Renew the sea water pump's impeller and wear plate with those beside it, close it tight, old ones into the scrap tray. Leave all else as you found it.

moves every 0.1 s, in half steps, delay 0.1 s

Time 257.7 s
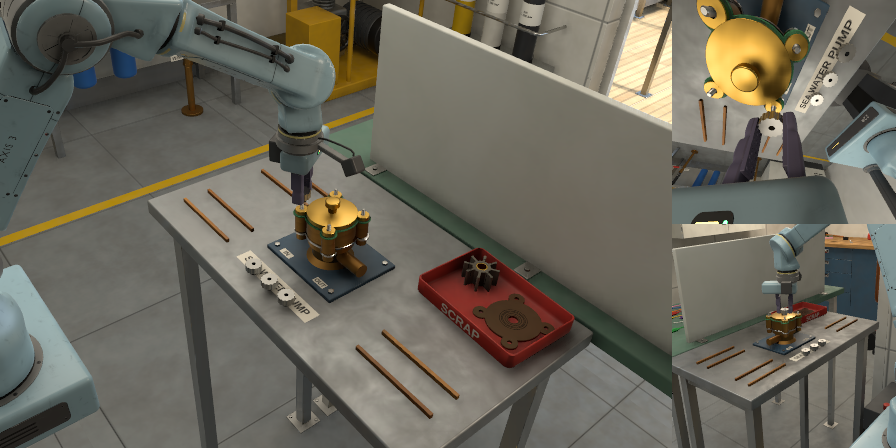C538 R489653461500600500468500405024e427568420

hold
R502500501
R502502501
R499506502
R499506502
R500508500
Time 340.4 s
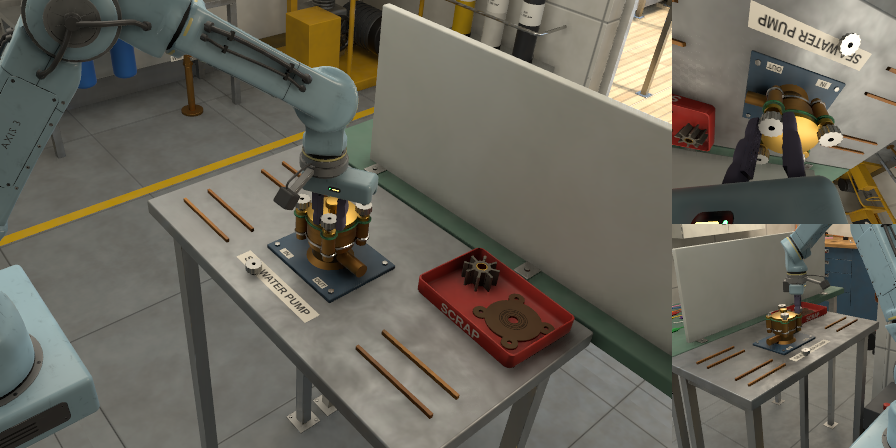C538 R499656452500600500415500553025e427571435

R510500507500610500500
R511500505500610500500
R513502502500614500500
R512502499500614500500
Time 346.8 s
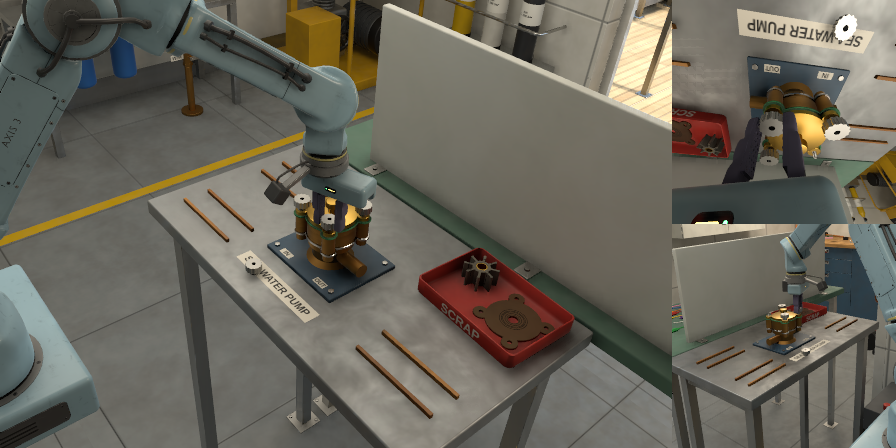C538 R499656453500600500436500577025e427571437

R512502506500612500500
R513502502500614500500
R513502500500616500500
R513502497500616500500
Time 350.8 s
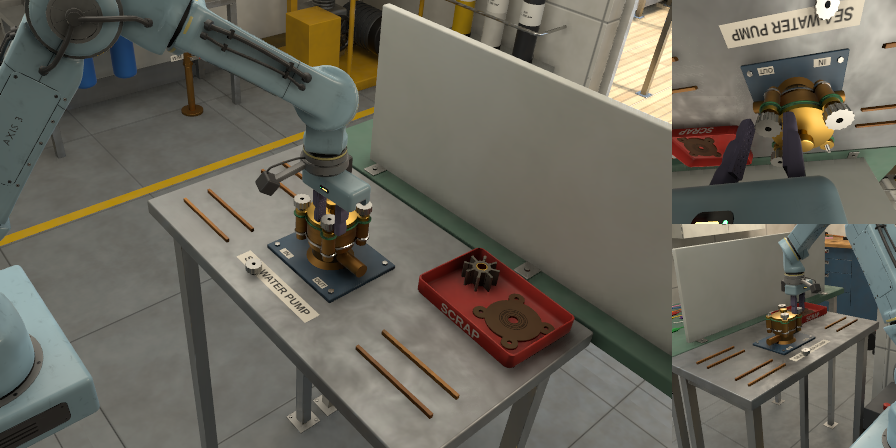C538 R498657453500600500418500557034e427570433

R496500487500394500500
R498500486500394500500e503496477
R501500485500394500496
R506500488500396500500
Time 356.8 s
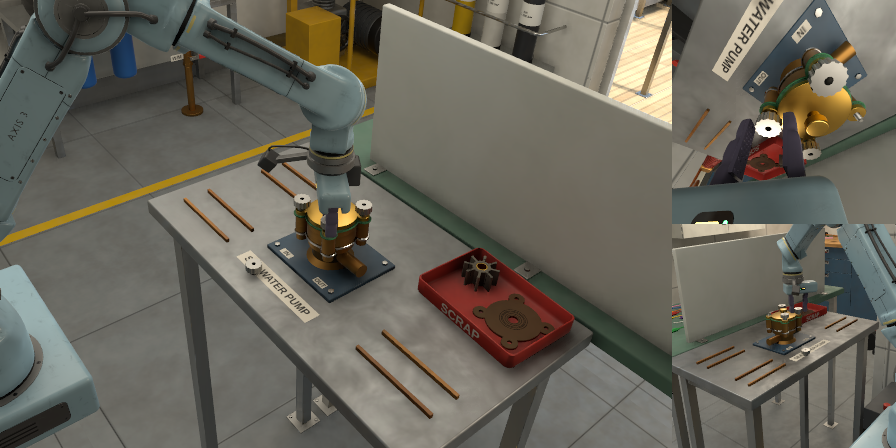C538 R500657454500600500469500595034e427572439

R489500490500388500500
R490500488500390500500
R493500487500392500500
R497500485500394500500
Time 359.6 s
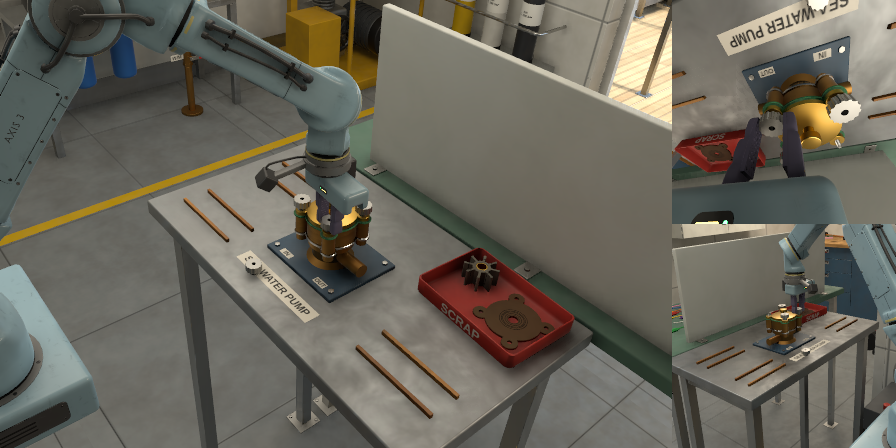C538 R500657453500600500471500596025e427572440

R513502500500608500500
R513502497500608500500
R512502495500608500500
R510502494500606500500
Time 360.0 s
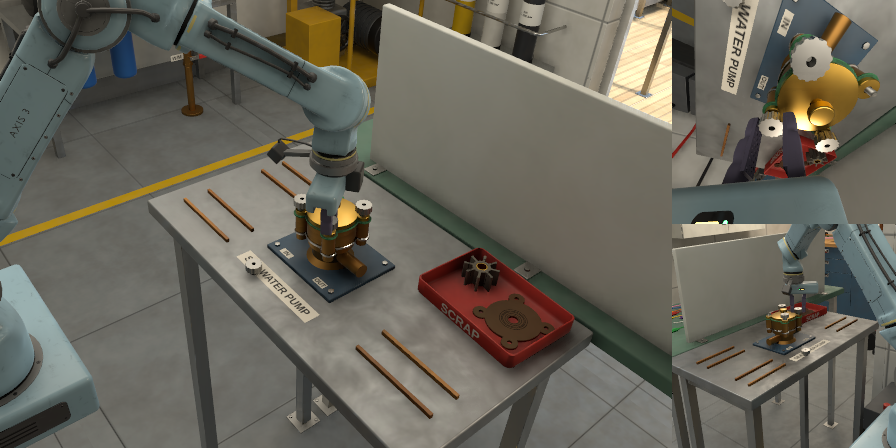C538 R502657453500600500541500591025e427575447

R509502491500610500500
R507502490500610500500
R504502488500610500500e499522542
R502502487500608500500
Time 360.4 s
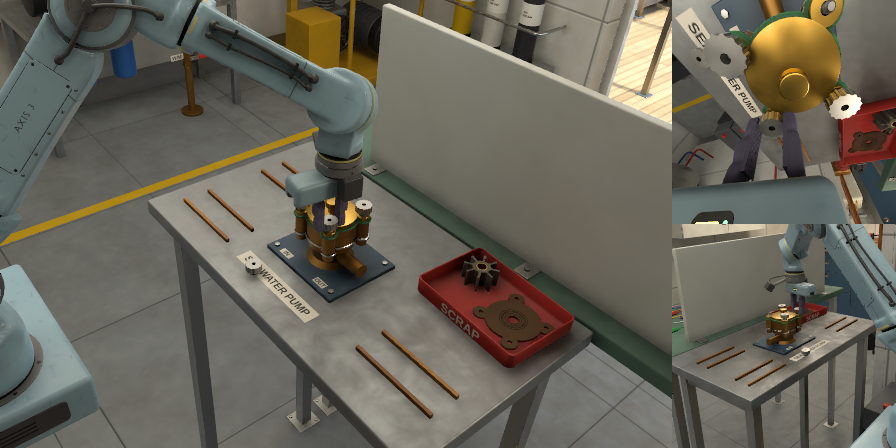C538 R504657452500600500595500531025e427579455

R499502488500598500500
R498502490500584500500
R499502493500562500500
R498502495500544500500
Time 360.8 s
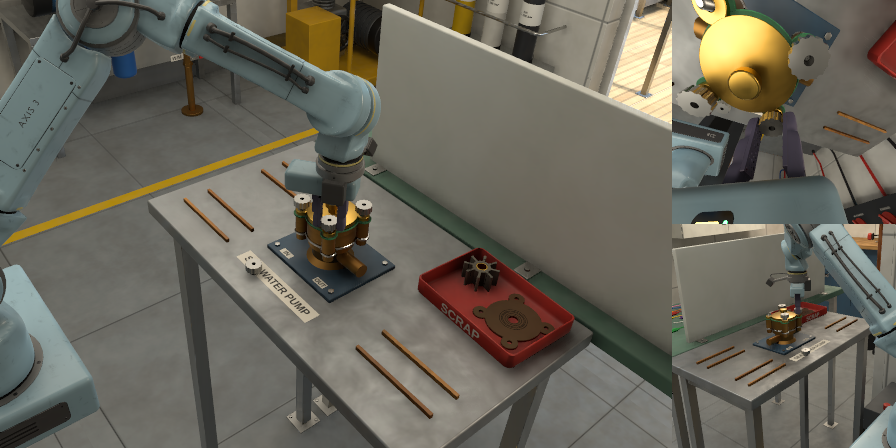C538 R504657450500600500593500463025e427582461

R499502497500522500500
R498502499500508500500
R500502500
hold
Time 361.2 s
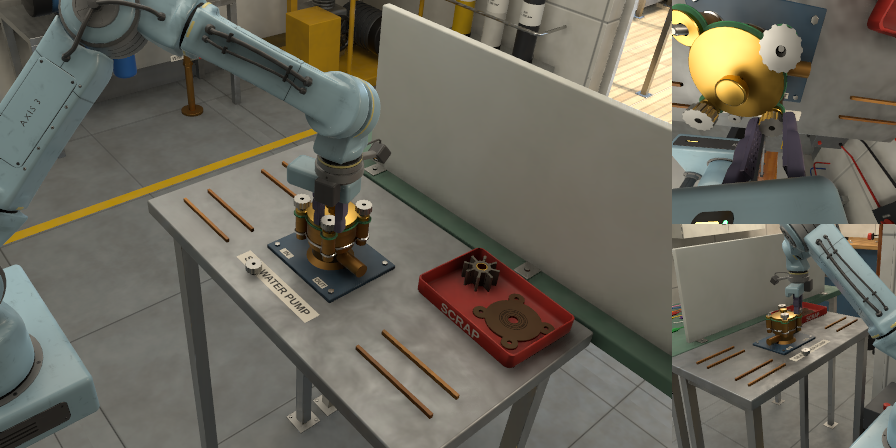C538 R504657449500600500586500450024e427583462

hold
R500502500499502502510
R500502500500502500509
R500500500500500500500
hold
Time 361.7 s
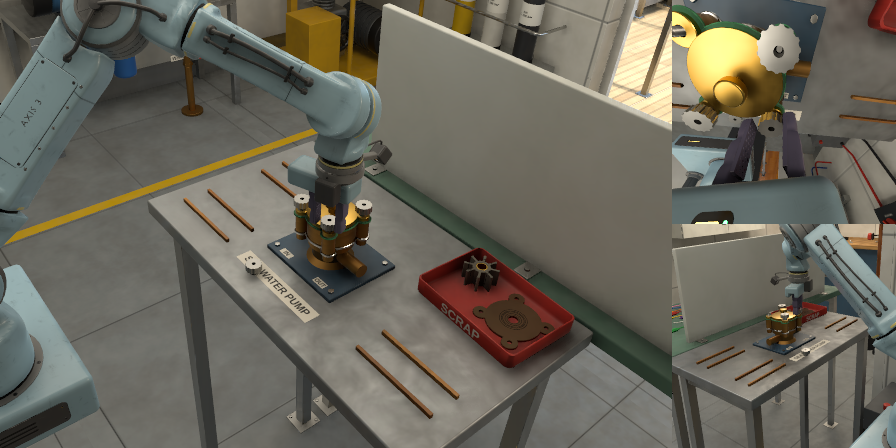C538 R504657449500600500586500449034e427583463

hold
hold
R503482499
R501464498500496500500
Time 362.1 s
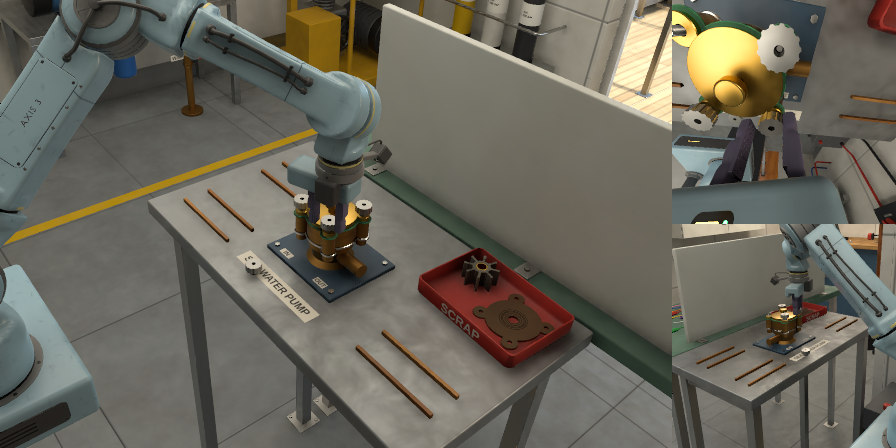C538 R504656449500600500586500449034e427583462

R479462501498478499500
R453474510500456500500
R427486516500436500500
R413496516500424500500
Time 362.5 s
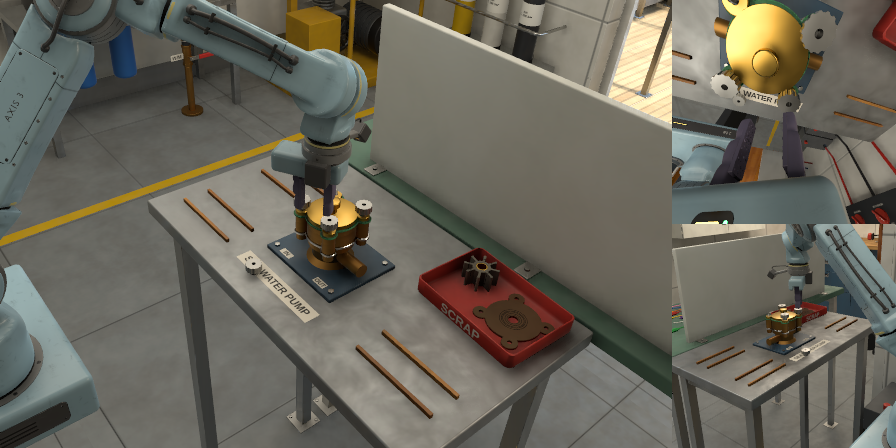C538 R495650451500600500598500478034e417574457

R410506519500416500500
R417518518499416502500
R439546514499422502500
R462574508500430500500
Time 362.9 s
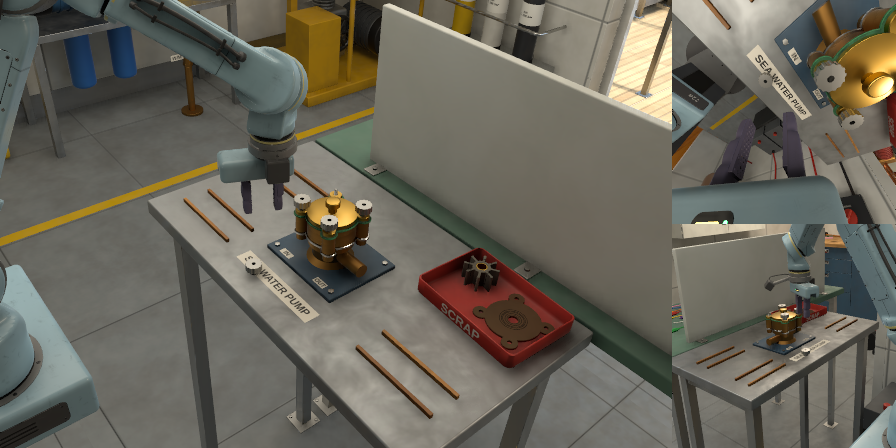C538 R477655454500600500591500540034e406565448

R485588503500450500500
R496586500499470502500
R500570500499486502500
R500544500
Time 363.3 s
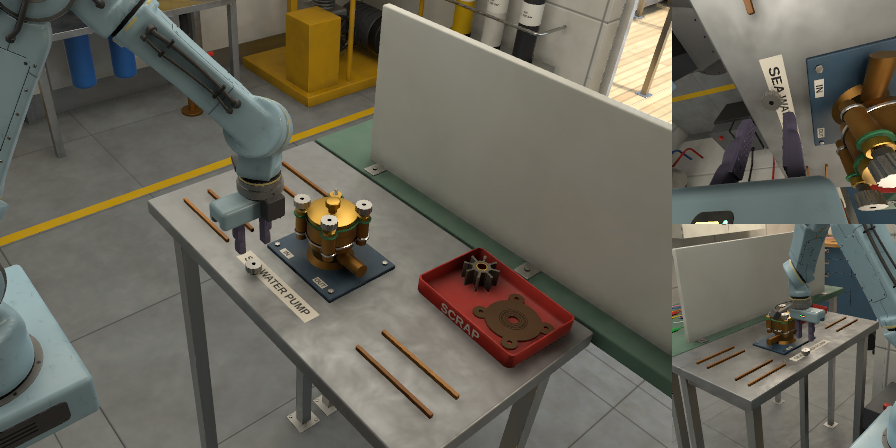C538 R475673455500600500577500563034e413569452

R500520500
R500506500
hold
hold
hold
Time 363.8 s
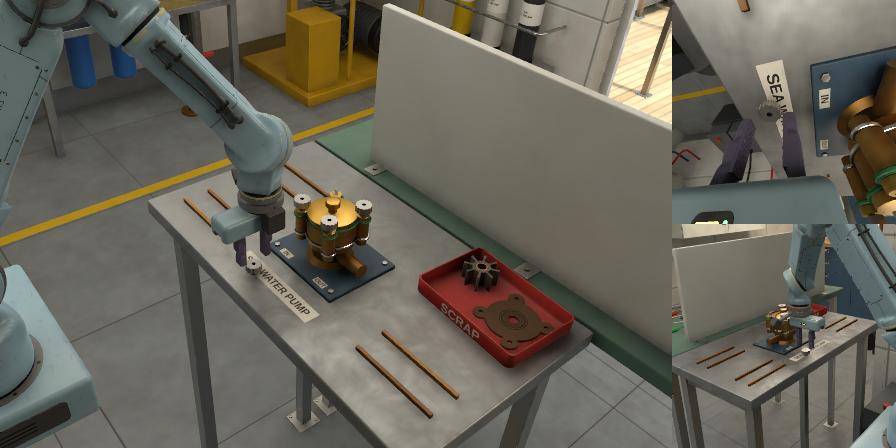C538 R475675455500600500578500563034e414570453

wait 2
R500514500
R501526498500500500496
R497528496
R496522495
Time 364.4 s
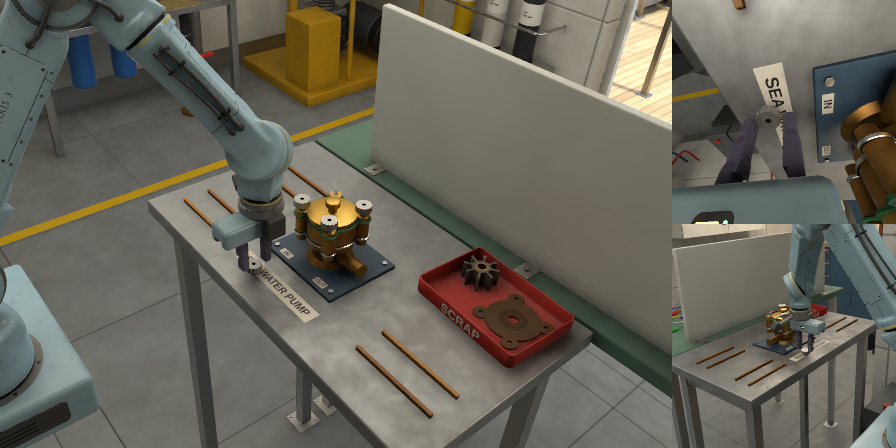C538 R475680454500600500578500563030e416572454

R496512498
R498504499
hold
R500500500500500500488
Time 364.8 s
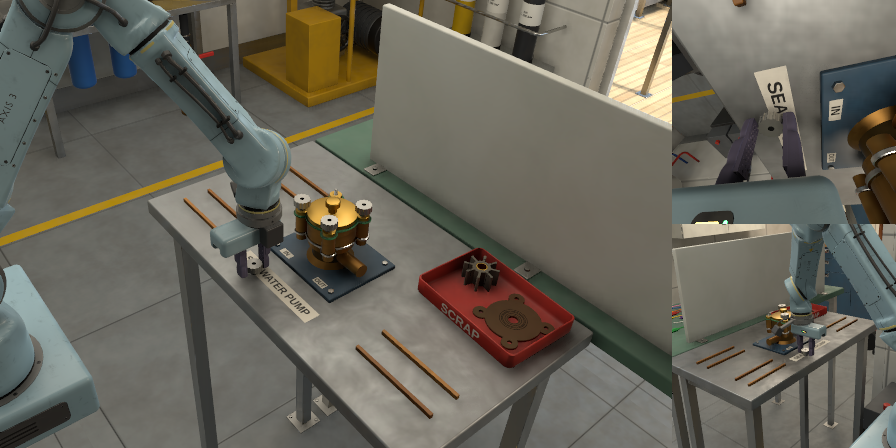C538 R474681454500600500578500563030e417572454

hold
hold
hold
hold
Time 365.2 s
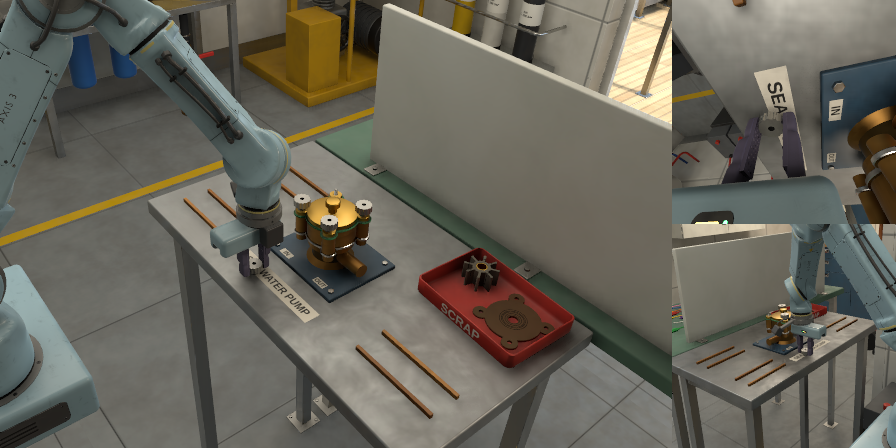C538 R474681454500600500578500563025e417572454

hold
R500500500500500500490
hold
hold
hold
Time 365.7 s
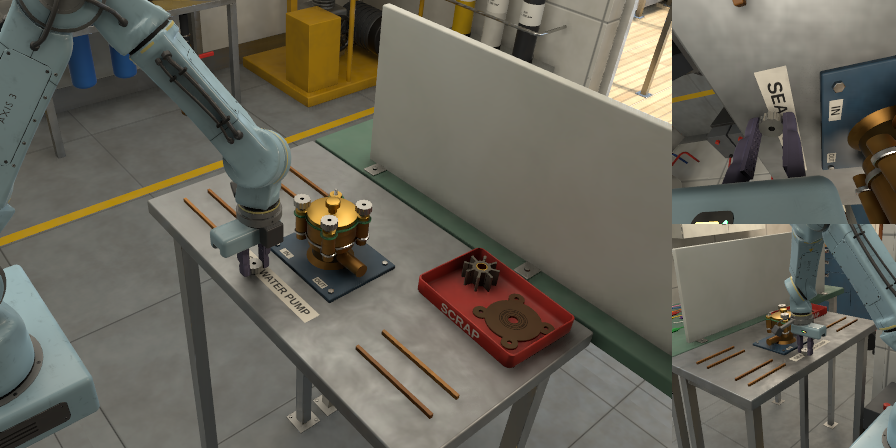C538 R474681454500600500578500563024e417572454

hold
R500476500
R500448500500498500500
R500418500500488500500
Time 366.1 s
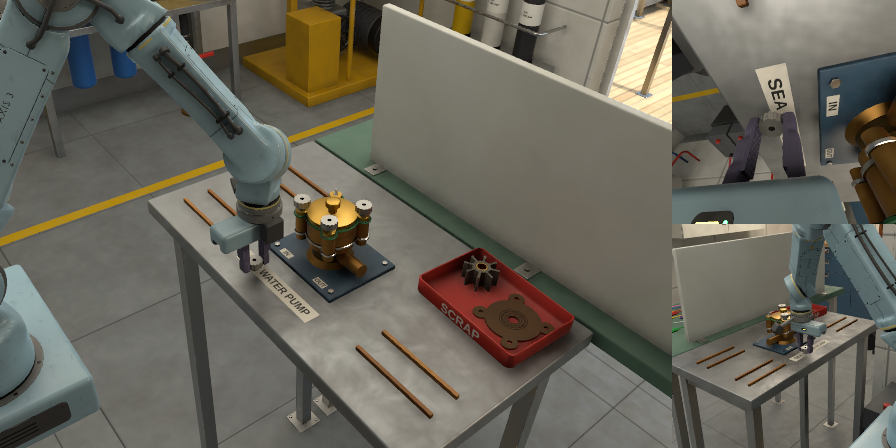C538 R474676454500600500577500564024e414570452

R500402500500472500500
R500396500500440500500
R504402502500412500500
R513426509500398500500
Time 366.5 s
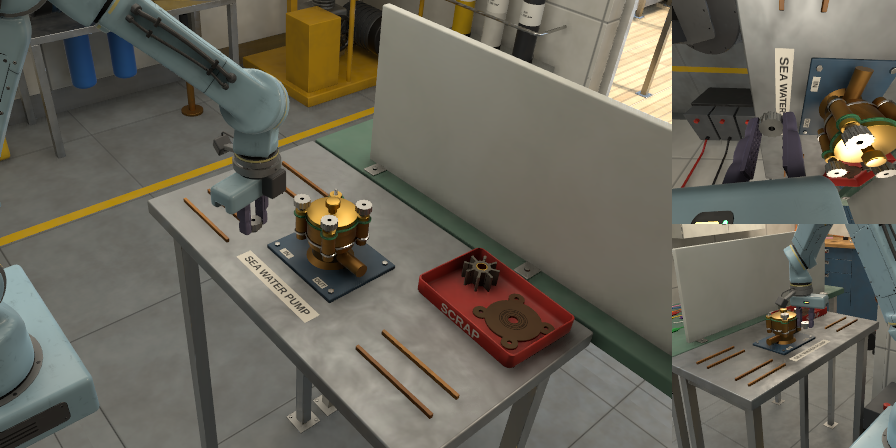C538 R475654454500600500544500590024e405562441

R521456515500398500500
R528482519500400500500
R532494521500398500500e528512507
R534500522500398500500
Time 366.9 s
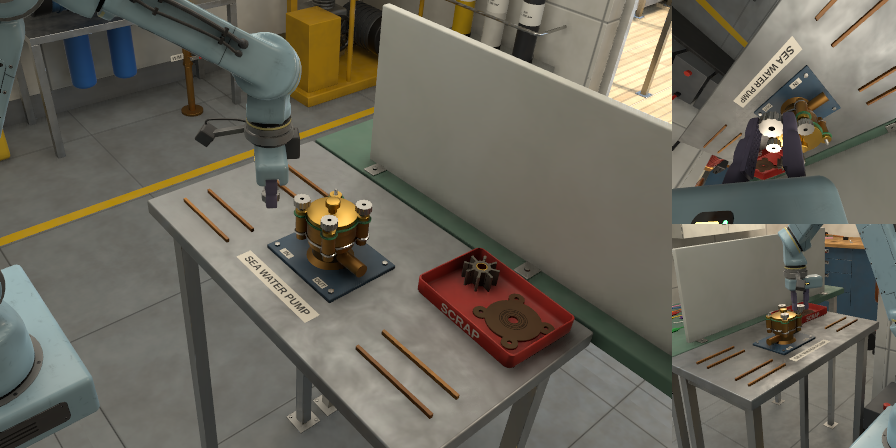C538 R480648458500600500467500595024e409563438

R535502524500398500500
R534500522500398500500
R534500522500400500500
R536500523500396500500
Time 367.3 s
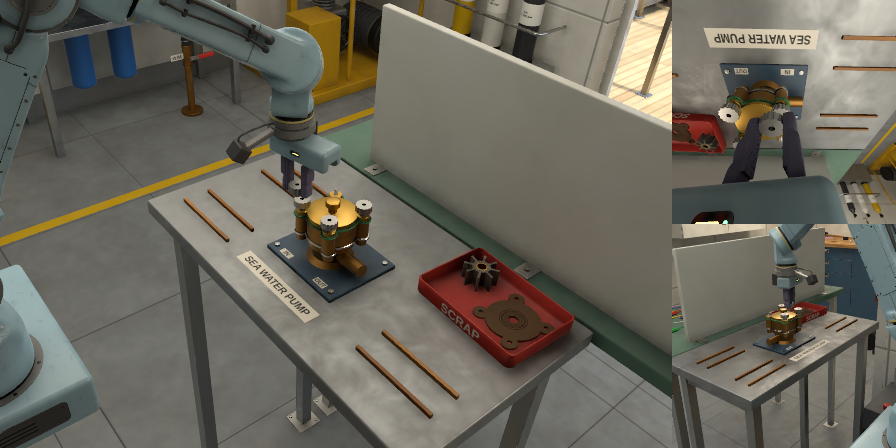C538 R489648464500600499406500535024e417566439

R535500524503396499500
R533500523503394499500
R534500522500394500500
R536502523500396500500
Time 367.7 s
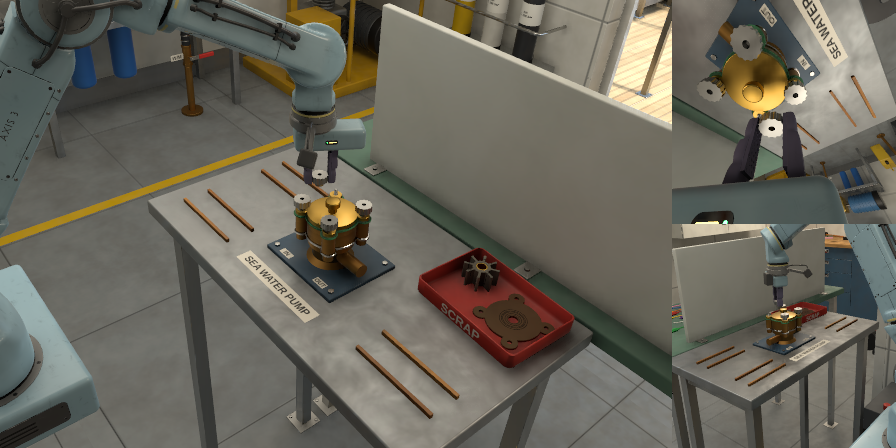C538 R496648468500600500406500465024e425570438

R536502523500396500500
R528512516500418500500
R517530511500450500500
R506530505501478498500
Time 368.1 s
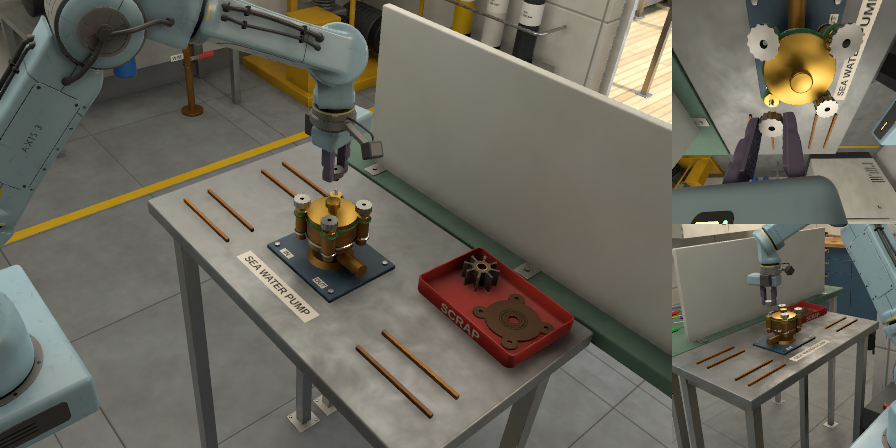C538 R502651472500600499443499418024e433575437

R502514501
hold
hold
hold
hold
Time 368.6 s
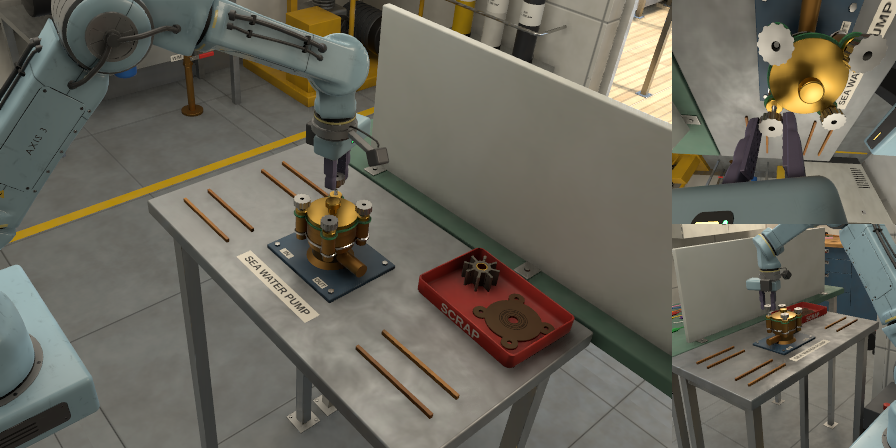C538 R502653472501600500445500417024e433575437

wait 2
R500502500
R500504500
R500506500
R500508500
R500508500
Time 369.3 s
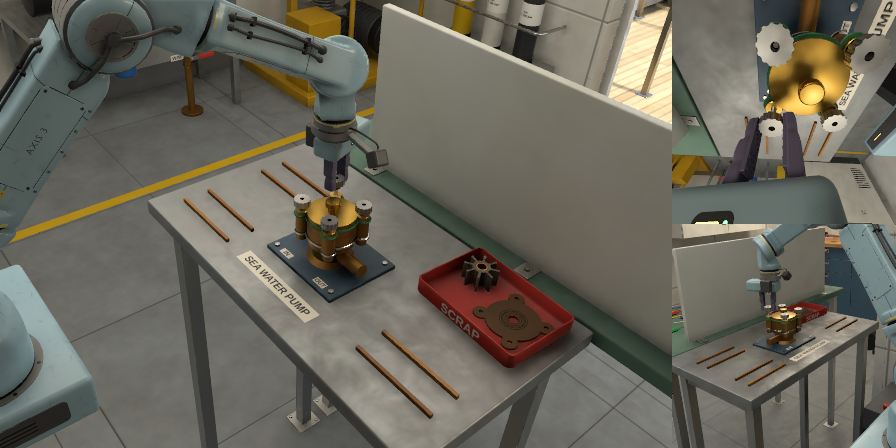C538 R502654472501600500445500417024e434575437

R500508500
R500508500
R500508500
hold
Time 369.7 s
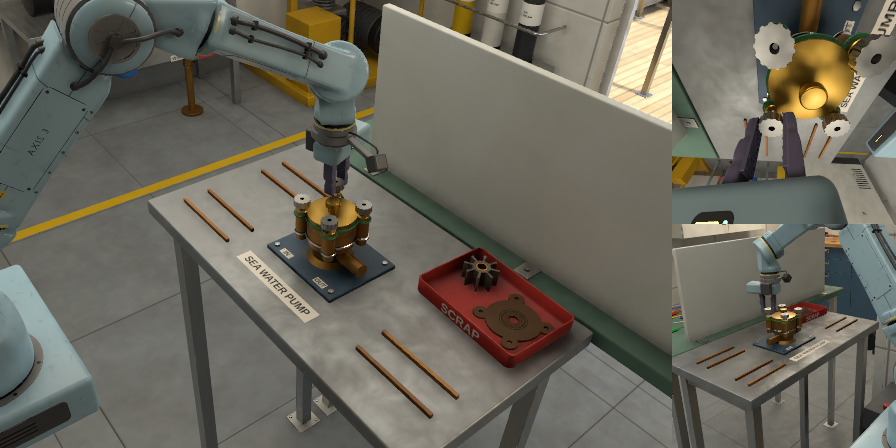C538 R502656472501600500445500417024e434576437

R500500500
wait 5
R496500503500544500500
R495502506500590500500
R494502508500604500500
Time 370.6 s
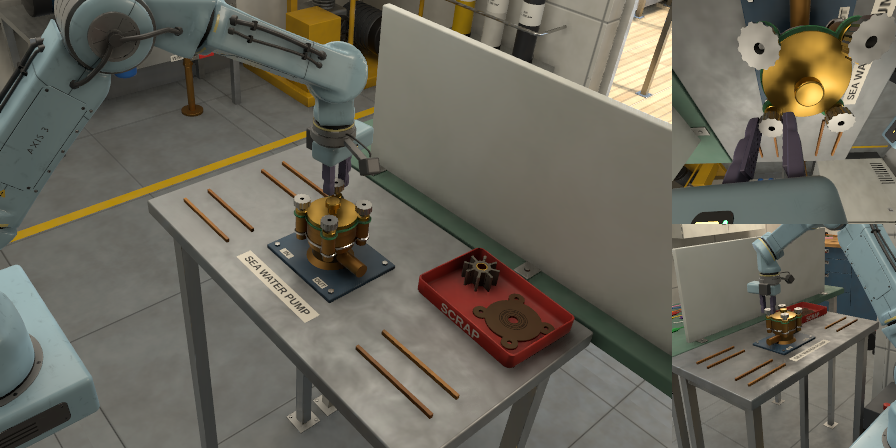C538 R501656473500600500421500439024e433576440

R495502511500606500500
R497502510500606500500
R499502511500610500500
R504502511500612500500
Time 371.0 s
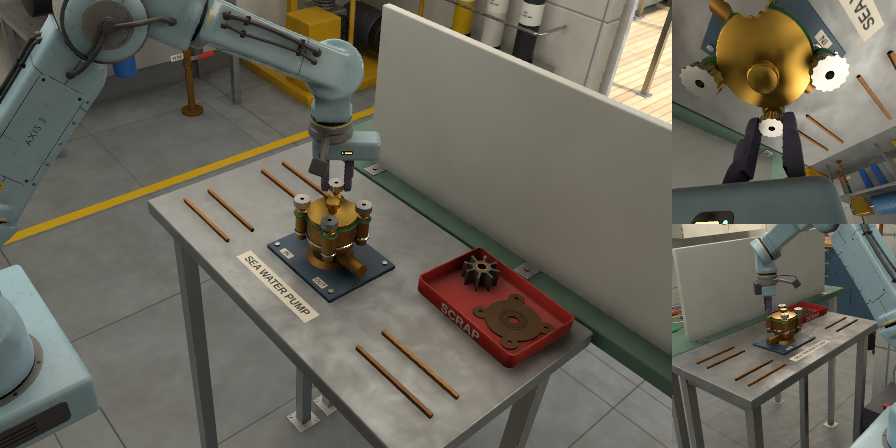C538 R501656475500600500401500517024e430576446

R504502511500612500500
R506502510500610500500e491514540
R508502506500614500500
R511502505500616500500
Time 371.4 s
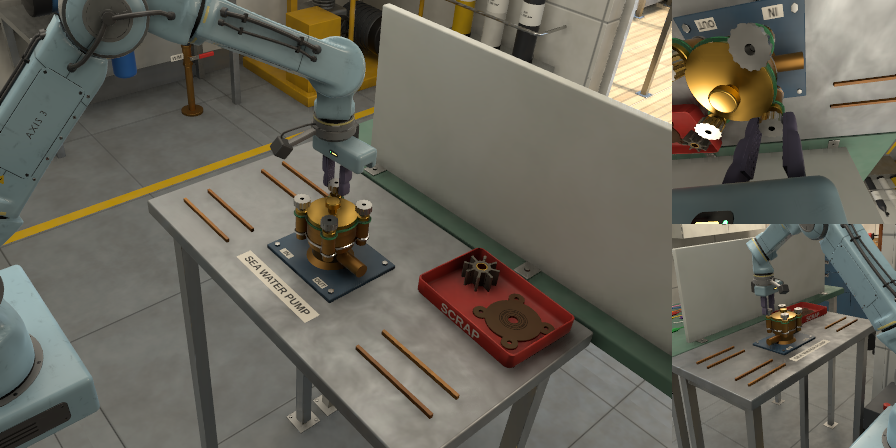C538 R502656477500600500448500586024e428579454

R512502504500618500500
R511502501500616500500
R511502496500618500500
R510502494500616500500
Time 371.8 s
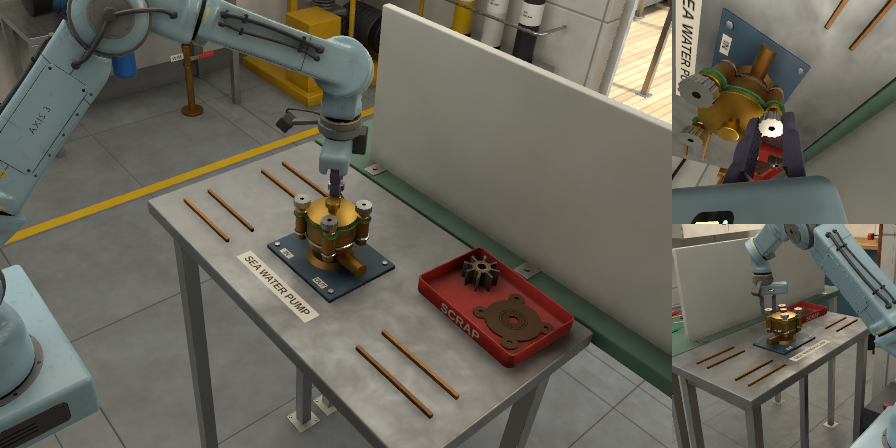C538 R505656478500600500534500594024e428583462

R508502493500618500500e494528542
R507502490500618500500
R505502489500616500500
R502504487500618500500
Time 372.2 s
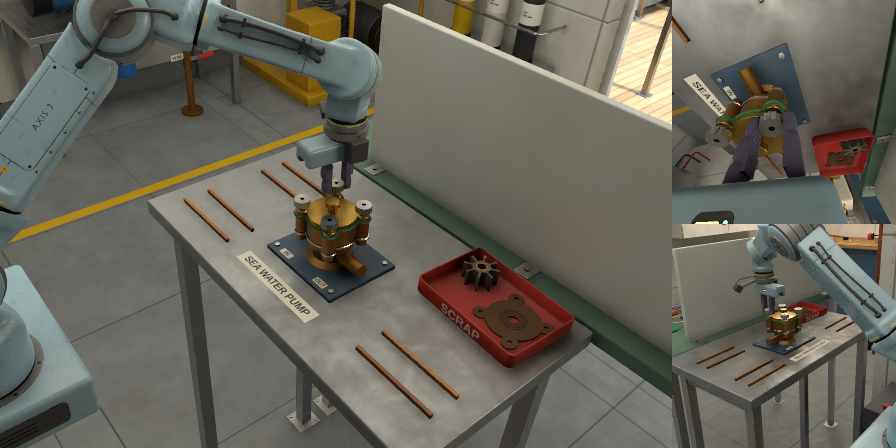C538 R507656476500600500595500532024e427589470

R499504488500616500500
R497504487500614500500
R495504488500616500500e492538543
R492504489498616499500
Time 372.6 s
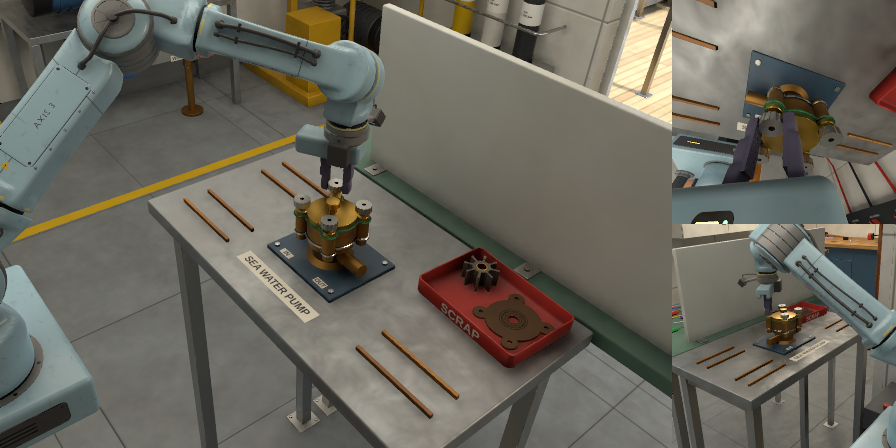C538 R506656473500600500584500445024e425596478

R490504493498616499500
R491504495500594500500
R495504497500546500500
R498504499500512500510
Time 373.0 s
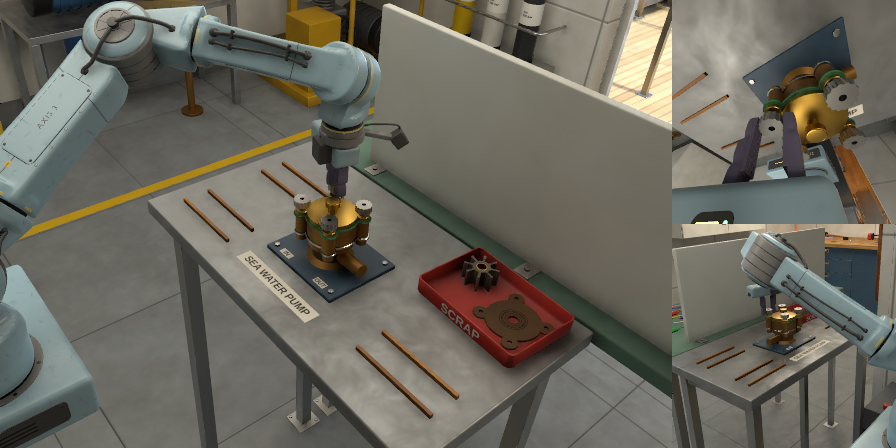C538 R505656472500600500534500406024e424603484

hold
hold
hold
R504500502500476500500
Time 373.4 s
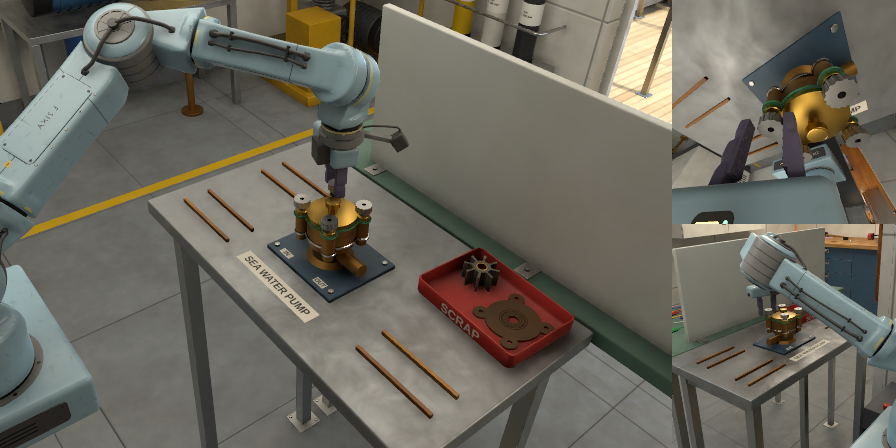C538 R505657472500600500533500406035e424603484

R511498501499430502500
R514498503500396500500
R512498506500384500500
R509498513500382500500e509470464
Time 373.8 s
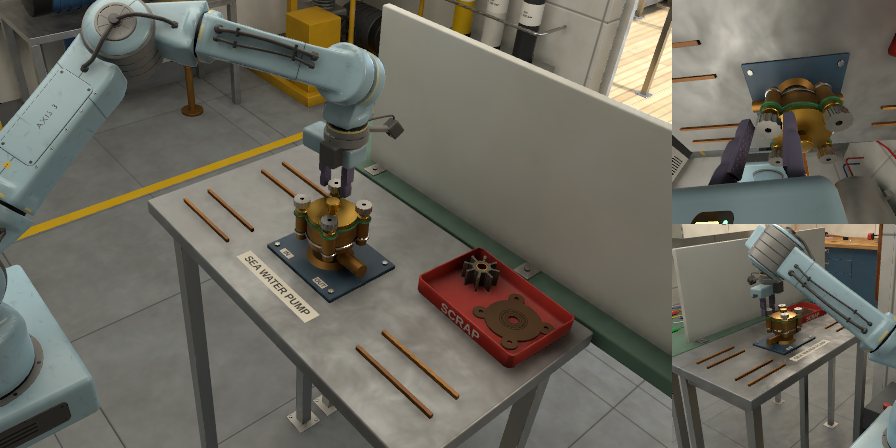C538 R507656473500600500586500449035e426596477

R505498516500386500500e509474469
R501500516500384500500e508472466
R496500516500382500500e507472465
R495500515500384500500e506474467
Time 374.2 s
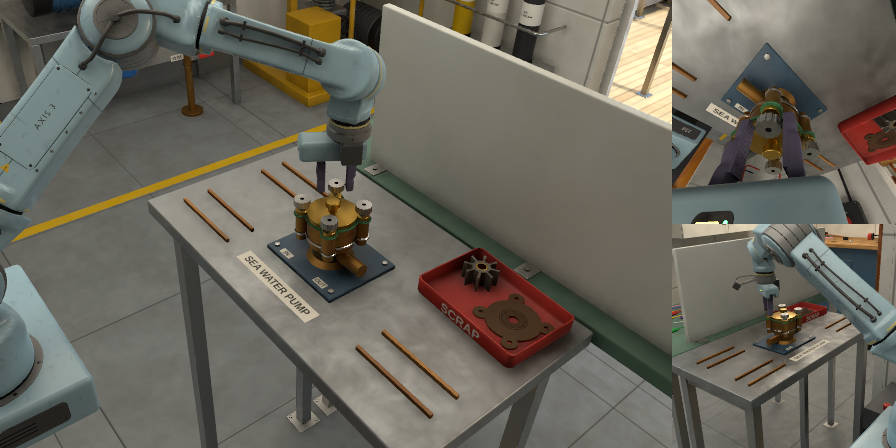C538 R507656476500600500594500534035e427590470

R491498513500384500500e503474468
R488498510500384500500
R485500508499384502500
R484500505499384502500
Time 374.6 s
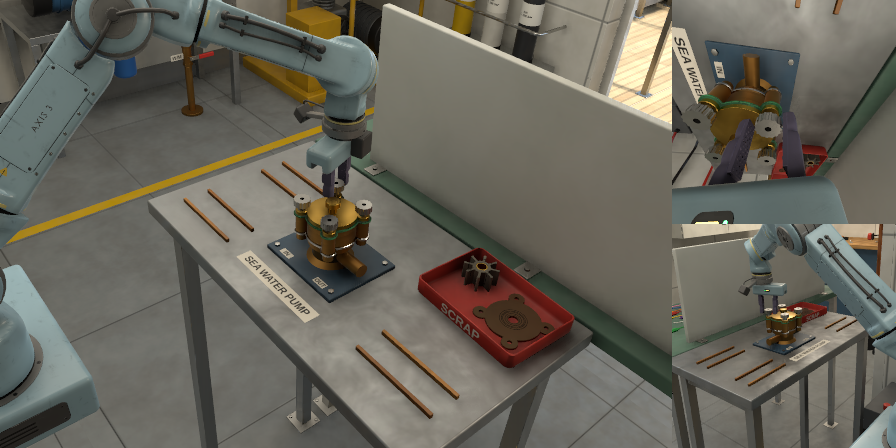C538 R505656479500600500533500594035e428584462

R484500501500382500500
R484500496500384500500
R485500495500384500500
R487500491500386500500
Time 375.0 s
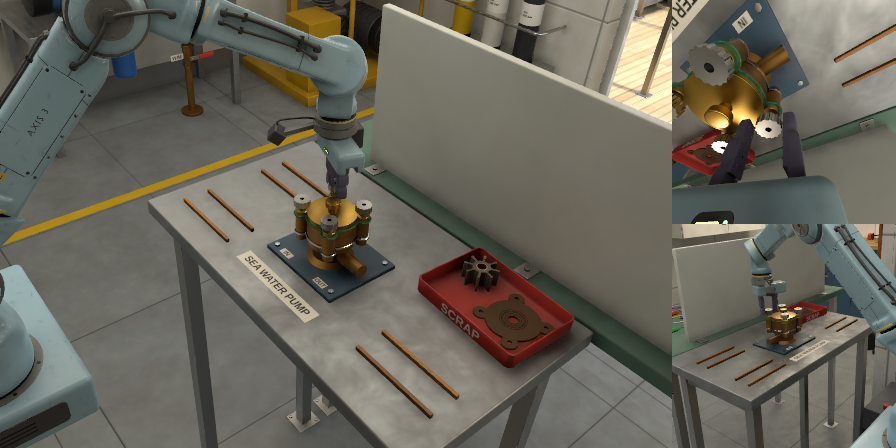C538 R502656478500600499446500584035e429579454

R488500487500388500500
R493498487500392500500e502488470
R496500487500392500500e506490471
R498500486502394501500e509492469
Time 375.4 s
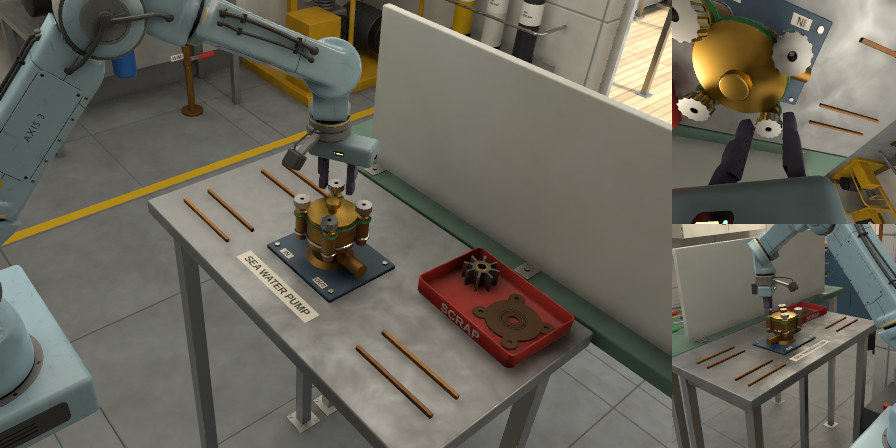C538 R500656476500600499401500515035e430576446

R501500485502396501500
R503500486500394500495
R508500488500392500500
R513500493500396500483
